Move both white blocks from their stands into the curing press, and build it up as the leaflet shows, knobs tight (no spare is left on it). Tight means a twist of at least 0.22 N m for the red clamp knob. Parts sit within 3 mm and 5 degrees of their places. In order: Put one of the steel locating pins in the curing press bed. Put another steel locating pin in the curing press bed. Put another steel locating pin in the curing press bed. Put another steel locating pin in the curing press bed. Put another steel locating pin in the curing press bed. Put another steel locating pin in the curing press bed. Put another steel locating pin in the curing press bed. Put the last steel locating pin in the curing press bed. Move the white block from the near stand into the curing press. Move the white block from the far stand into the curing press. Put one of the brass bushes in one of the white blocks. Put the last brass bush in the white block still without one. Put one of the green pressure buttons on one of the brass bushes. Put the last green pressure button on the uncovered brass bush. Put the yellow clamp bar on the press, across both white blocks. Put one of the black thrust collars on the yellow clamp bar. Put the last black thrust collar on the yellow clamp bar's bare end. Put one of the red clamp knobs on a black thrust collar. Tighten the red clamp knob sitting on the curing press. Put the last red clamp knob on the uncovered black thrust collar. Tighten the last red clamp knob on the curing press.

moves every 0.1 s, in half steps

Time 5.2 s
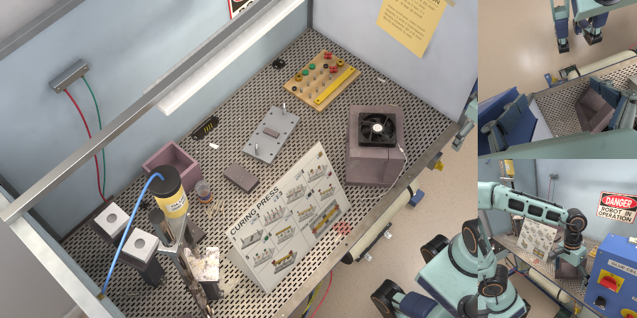C559 R642872488500600500422500437138e639784402

hold
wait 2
Re513500500
hold
Re516502500
hold
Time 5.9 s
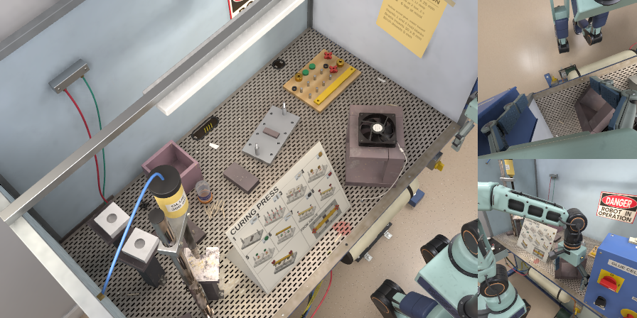C559 R642872488500600500422500437138e642784402

Re516502500
R498498499
R492498491
R486498483e518502484
R481498479e522502482
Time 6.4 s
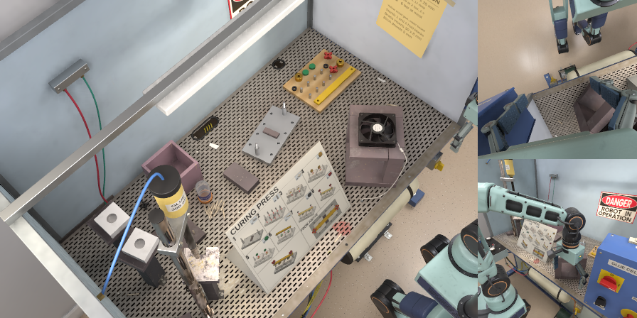C559 R641872486500600500422500437138e646785400

R484498482e518502484
R490498490
hold
hold
hold
hold
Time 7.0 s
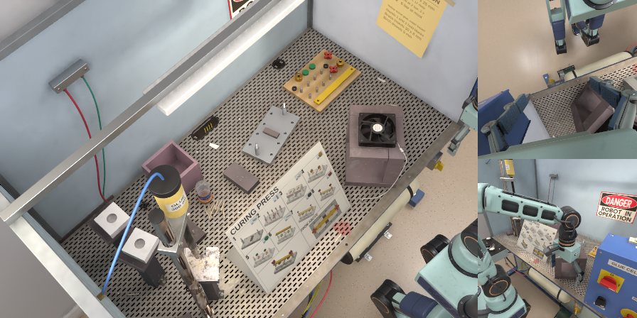C559 R638872483500600500422500437138e648785398

R500492500e500492500
R500480500e501480498
R500468500e501466498
R500458500e501460498
R500448500e501458498
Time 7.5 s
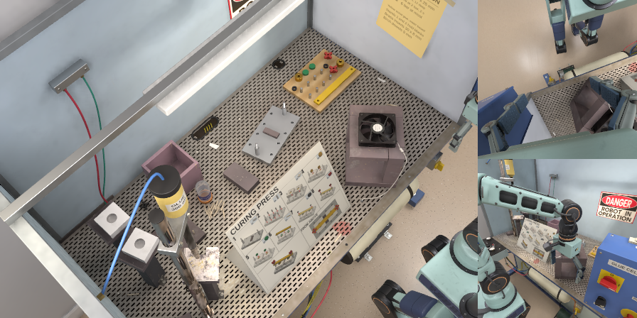C559 R638865483500600500422500437138e649779398

R500452500e501458498
R500456500e500458500
R500458500e498458499
R500458500e498458499
R500460500e500458500
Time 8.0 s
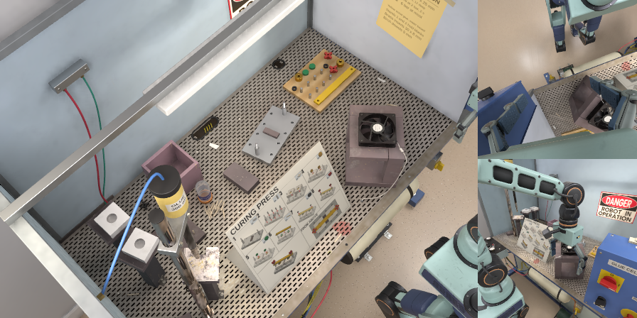C559 R638852483500600500422500437138e649767397

R499458502e500458500
R500460500e500460500
R500462500e500460500
R500462500e500460500
R500460500e500460500
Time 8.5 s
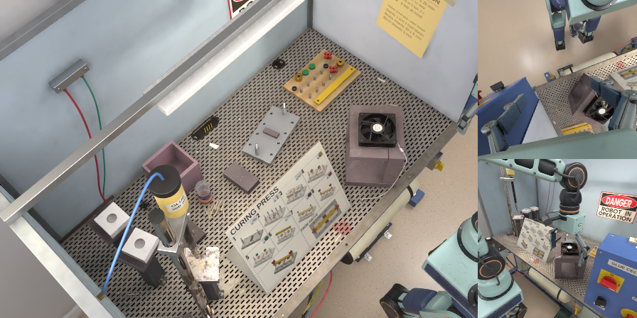C559 R638841483500600500422500437138e649756398

R500466500e499460502
R500476500e499462502
hold
hold
hold
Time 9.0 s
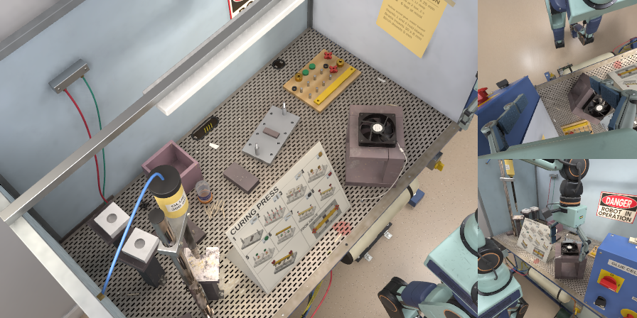C559 R638836483500600500422500437138e648749398

hold
hold
hold
hold
Re514500501
hold
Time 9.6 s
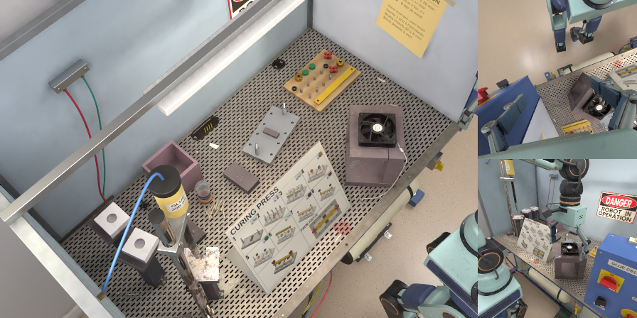C559 R638836483500600500422500437138e650749398

Re514502501
hold
hold
hold
hold
B504500502
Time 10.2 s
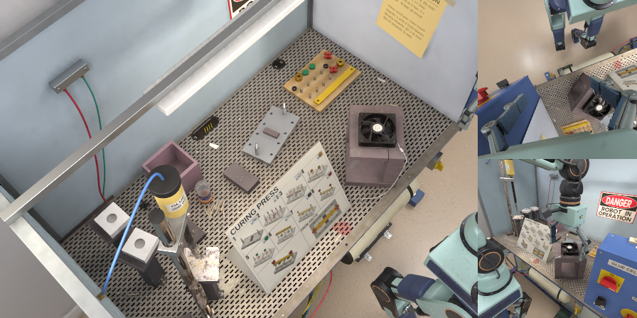C559 R638836483500600500422500437138e651749398

B516501508
B532502516
B544503523
B550504525
B547504524
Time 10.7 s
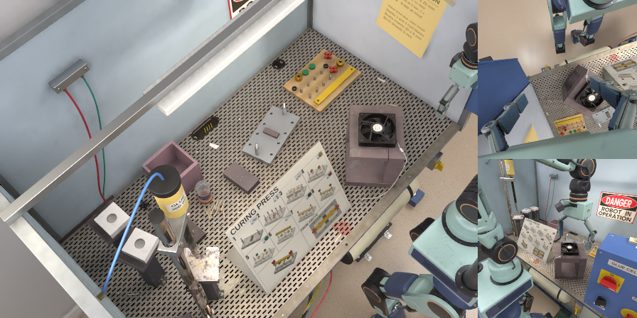C559 R620836496500600500426500432138e639749412

B538503519
B523502512
R504498499
hold
hold
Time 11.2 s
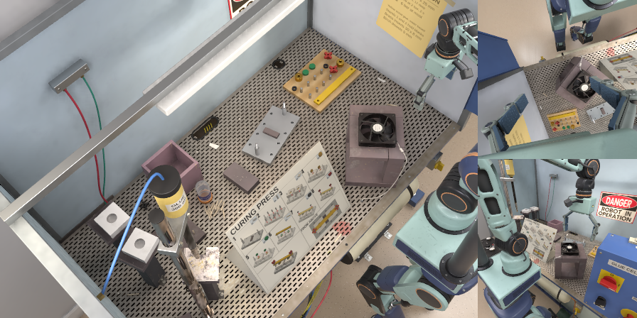C559 R609836503500600500429500430138e631749420

hold
hold
hold
R490502516
R476504532501500501500
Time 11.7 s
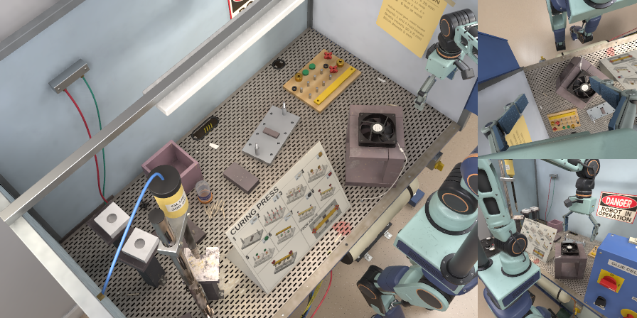C559 R609836504500600500429500430138e630749421

R460514554503500503500
R450524572506502506500
R443536582506502506500
R442544583506502506494
R443548582508502506500
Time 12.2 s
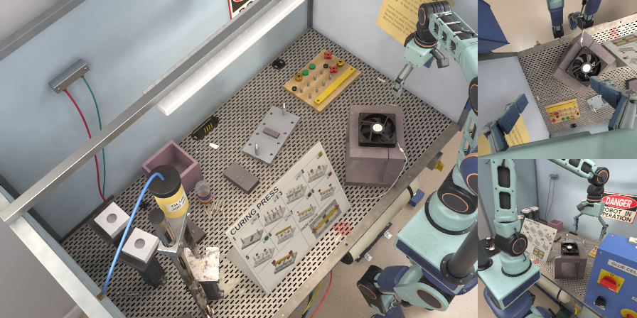C559 R595843523496600503428499431138e609749437

R446552579510502507462
R446556579510502507500
R446558579510500507460
R445560578508502509460
R446560576508502509460
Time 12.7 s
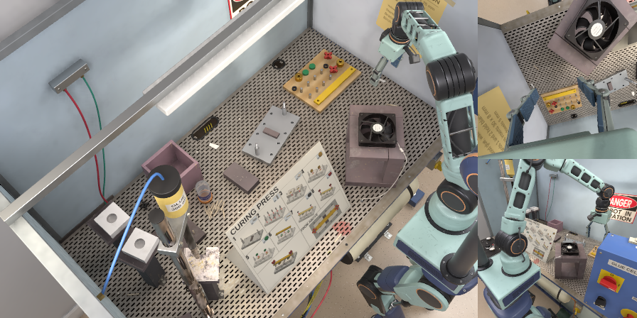C559 R580858544490599509427499432087e591757456

R447562578511502509460
R447564575511502509460
R449564573510502507462
R447564575510502507500e466554559
R447564575510502510500e470556558
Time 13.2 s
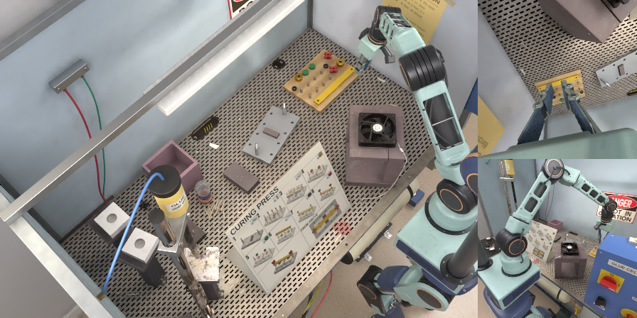C559 R566876565485597517426500433020e581770474

R449562573510502510500
R450562575510502507500
R449562573510502507500
R447562575510502507500
R447562575508502509500
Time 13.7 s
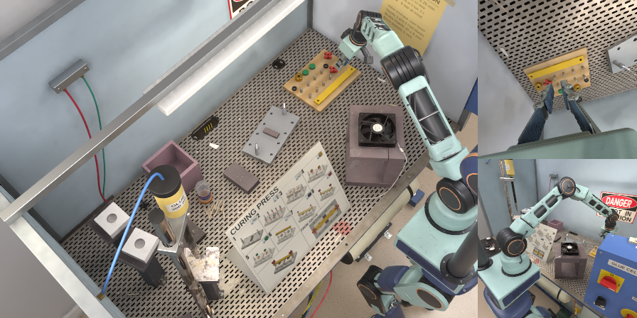C559 R554891583480595523425500434020e575789490

R447562578508502509500
R447558575510502507500
R456554563508502506500
R466548551506502506500
R481542530
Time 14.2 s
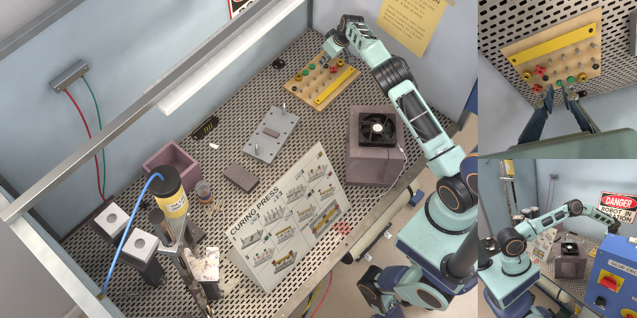C559 R540909603475593528424500435020e574815502

R494534511
R499518501
hold
hold
hold
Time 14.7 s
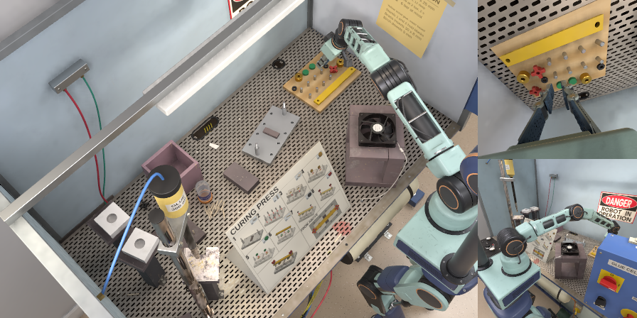C559 R539913604474592530424500435020e575818503

hold
R501510501501500499500
R501522501
R500534500
R500538500
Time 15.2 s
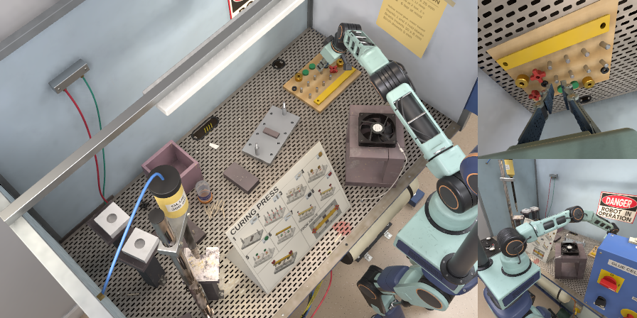C559 R539919604475592530424501435020e574821504

R500532500
R500524500
R500512500
hold
hold
R500500500500500500480
